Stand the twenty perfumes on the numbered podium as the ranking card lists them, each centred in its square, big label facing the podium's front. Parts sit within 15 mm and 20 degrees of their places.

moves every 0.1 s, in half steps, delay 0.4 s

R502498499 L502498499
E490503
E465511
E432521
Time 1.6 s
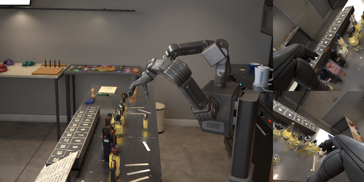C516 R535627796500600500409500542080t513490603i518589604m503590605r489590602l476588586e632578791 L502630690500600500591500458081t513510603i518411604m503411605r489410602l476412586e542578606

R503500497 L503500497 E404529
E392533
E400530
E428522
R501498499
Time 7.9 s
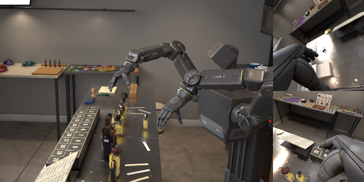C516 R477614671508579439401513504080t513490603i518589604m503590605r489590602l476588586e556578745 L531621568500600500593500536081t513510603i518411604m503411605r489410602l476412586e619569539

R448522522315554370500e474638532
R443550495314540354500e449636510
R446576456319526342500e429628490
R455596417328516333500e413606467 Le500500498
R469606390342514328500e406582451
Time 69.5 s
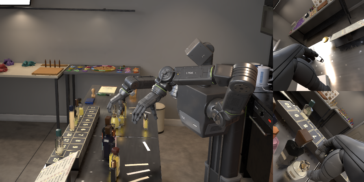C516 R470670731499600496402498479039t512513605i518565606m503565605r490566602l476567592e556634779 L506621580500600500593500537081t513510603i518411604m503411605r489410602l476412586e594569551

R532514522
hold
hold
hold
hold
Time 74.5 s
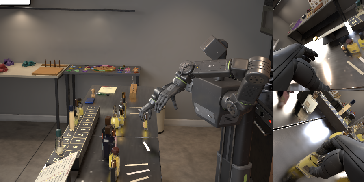C516 R516699780500600500403500474019t512523605i518555606m503555605r489555602l477557592e606634809 L531621613500600500593500537081t513510603i518411604m503411605r489410602l476412586e619569584

R502486498t504537480i499475489m501489496r501493497l500497500e498486502
R498470496t502535482r500494498e496476504
R487450489t501533483i499476490m500490496r500495498e490476507
R471438480500502500500t500528487i499480493m500492497r500496499e470490508
R439440462500504500500t499522491i499484495m500494498r501497499e437502516
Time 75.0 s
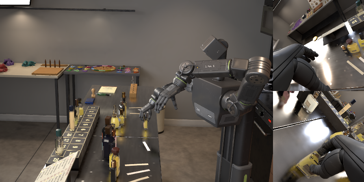C516 R516700780500600500403500474015t515526604i517555606m504553605r490551602l477551592e606633809 L531621613500600500593500537081t513510603i518411604m503411605r489410602l476412586e619569584

R410450444500508500500t498518494i499486496m500496499e393512519
R389464434500510500500t497514496i499489497m500497499r500497499e359508516
R381470430500510502500t497511497i499491497r500498499e348500507
R381474428500510502500t498509498i499493498m500499500e345488495
R383474428500512502500
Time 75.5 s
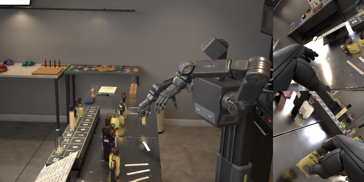C516 R511690777500600500403500475016t515525604i518554606m503553605r489551603l477548592e601631811 L532621613500600500593500537081t513510603i518411604m503411605r489410602l476412586e619569584

R385472428500512502500t500515496i500492498m500498499
R383472428500512502500t501518494i500491497m500497498
R383474428500510502500
R385476430500510502500i499490497
R402478439500508502500t501522492i499487495m500495498r500496499
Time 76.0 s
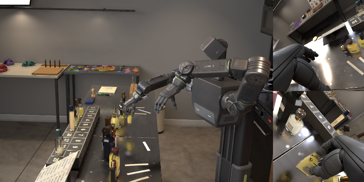C516 R486684763501600500402501482018t512522605i518553606m503553606r489552602l477548592e569630812 L531621613500600500593500537081t513510603i518411604m503411605r489410602l476412586e619569584

R424480451t502526490i499484494m500494498e422474443
R456486471t502527489i499483494m501493498r501495498
R481490487t502528489
Rt502526490
Rt502524491i500485495m500494498r500496499
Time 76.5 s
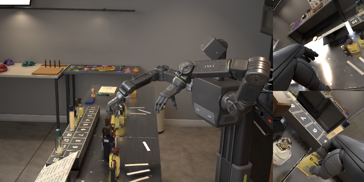C516 R461679748501600500400501490017t512524604i518553606m503553605r489552603l477548592e541623800 L531621613500600500593500537081t513510603i518411604m503411605r489410602l476412586e620569584

R502498500t501521492i500487495m500496498r500497499
Rt500517495i500489497m500497499 B501499500
Rt500515496i499491497 B507493500
Rt500514496m500497499 B517483500
Rt500513496m500498499r500497499 B527472500
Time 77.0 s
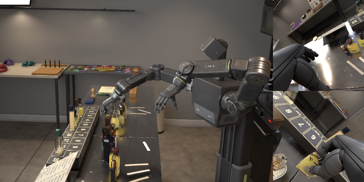C516 R455678744500600499400500491016t512524604i518553606m504553605r490552602l477548592e535621796 L532621613500600500593500537081t513510603i518411604m503411605r489410602l476412586e620569584

Ri499492497r500498499 B534466500
Rt501519495i499490497m500497499r500497499 B534465501
Rt502525491i499486495m500495498 B529471501
Rt503529489i500484494m500494498r501496498 B518481500
Rt502526490
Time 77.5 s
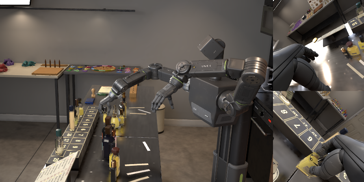C516 R449677747499600500400499491017t512523605i518553606m503553605r489552602l477548592e527621799 L525621615499600500593500537081t513510603i518411604m503411605r489410602l476412586e611569588

Rt502524491i499485495
Rt501521492i499487495m500495498r500497499
Rt501518494i499488496m500496499r500498499
Rt500516495i500489497m500497499
Rt500515495i499490497
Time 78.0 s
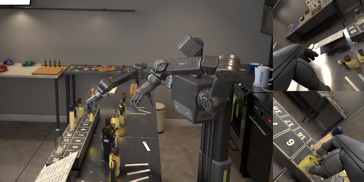C516 R429679755500600499400500491016t513524605i519553606m503553605r490552602l477548592e511621807 L505621624501600500593499537081t513510603i518411604m503411605r489410602l476412586e597570594

Rt500515496r500498499
Rt500514496
Rt501517494i500488496
Rr500499500
Rt501519494m501496499
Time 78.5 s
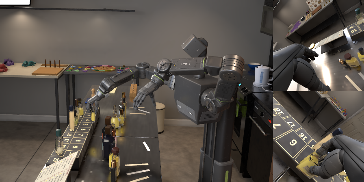C516 R431678754500600499400500491017t512524604i518554606m503553605r490552602l477548592e511621806 L507621623500600500593500537081t513510603i518411604m503411605r489410602l476412586e596569595

Rt502523492i499486495m501495498r500497499
Rt502524491i499485494m500494497
R485498491i499486495
R466496478500502502500t502523492m500495498r501497499
R437496460500504502500
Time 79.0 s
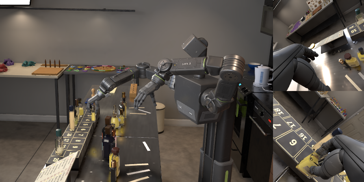C516 R432678754500600499400500491017t512523604i518553606m503553605r489553602l477548592e511621806 L508621623500600500593500537081t513510603i518411604m503411605r489410602l476412586e596569595

R416500450500506502500
R404500442500508502500
R400502441500508502500t502522492e423496397
R402510441500508504500t502521493i498487496e428502389
R408524444500506504500i498488496r500498499
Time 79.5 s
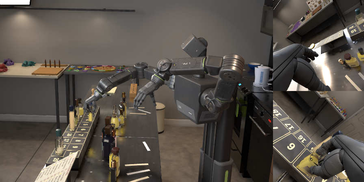C516 R426678752500600499400500492017t512523604i519553606m503553605r490553602l477548592e506620802 L508621623500600500593500537081t513510603i518411604m503411605r489410602l476412586e596569595

R427542455500504504500t502520493
R446552466500504504500t502519494m500496499
R469554480
R483550489
R494538496t502518494r500499500
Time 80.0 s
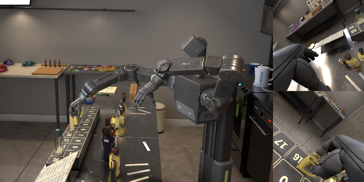C516 R404681740499600499400499497017t512524604i517553606m503553605r490553602l477548592e491620781 L507621623500600500593500537081t513510603i518411604m503411605r489410602l476412586e596569595

R500528498t502515496i500490497
R502514500t501507499i500496499m500498500
R504508500500500500500t500499500i500501500m500501500r500500499
Rr500501500l500501500
Rt500499500i500502500m500502500r500502500l500503500
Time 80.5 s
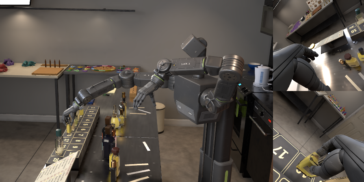C516 R396692735498600500400498499017t512524604i517553606m503553605r490553602l477548592e486627768 L508621623500600500593500537081t513510603i518411604m503411605r489410602l476412586e596569595

Rt500498500i500502500m500503500r500503500l500504500
Rt500496500i500505500m500505500r500505500l500506500
Rt500492500i500509500m500508500r500509500l500510500
Rt500495500l500513500
Ri500503499l500510500
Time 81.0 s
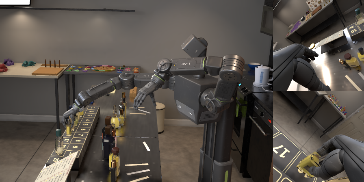C516 R396694735498600499400498499021t512522605i517555606m503555606r490554602l476549592e486629767 L508621623500600500593500537081t513510603i518411604m503411605r489410602l476412586e596569595

hold
hold
R504496500
hold
hold
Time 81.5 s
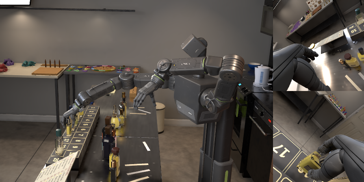C516 R396694735498600499400498499036t512515605i517564606m503563606r490563602l476564592e486629767 L508621623500600500593500537081t513510603i518411604m503411605r489410602l476412586e596569595

hold
R504470500t500499500i500501500m500501500r500501500l501501500
R504438500t500494500i500507500m500507500r500507500l501507500
R506402500t500488500i500512500m500512500r500512500l500511499e505450518 Le498500500
R518384497498500500500t501484500i500516500m501516500r500516500l500513497e510442527
R549394489492504501500t501483499i500515500m501517499r500517500l500513495e522444553
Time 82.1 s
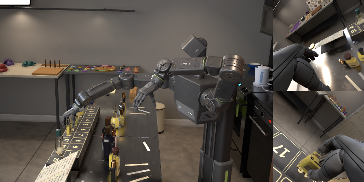C516 R396694735498600499400498499036t512515605i517563605m503564606r490564602l476565592e486628768 L508621623500600500593500537081t513510603i518411604m503411605r489410602l476412586e596569595

R585418476482506501500t500487498i500512499m500513499r500510500l500510495e535452576
R612446468474510502500t500493499r500507500e544468587
R628464463468512500500e550486589
R634474461464512500500t500499500l500500501
R636476461464512500500
